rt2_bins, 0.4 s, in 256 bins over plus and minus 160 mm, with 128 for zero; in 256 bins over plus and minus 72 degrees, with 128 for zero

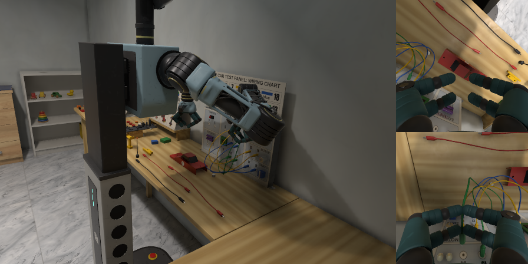R 404 -176 208, -1 0 -100, 1 100 0, 0, tips 19 -6 110, 19 8 109, -19 9 109, -19 -9 109. L 307 94 217, 0 0 -100, -57 82 0, 19, tips 19 18 109, 19 -17 109, -19 -17 109, -19 17 109. Base. Camera -366 -887 593, 57 76 -31, 81 -59 5

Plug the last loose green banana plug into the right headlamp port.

0 147 128 118 128 128 128 255 128 128 128 128 128 128 128 128 128 128 128 128 128 128 128 128 128 128 213 128 128 128 128 128 128 128 128 128 128 128 128 128 128 128
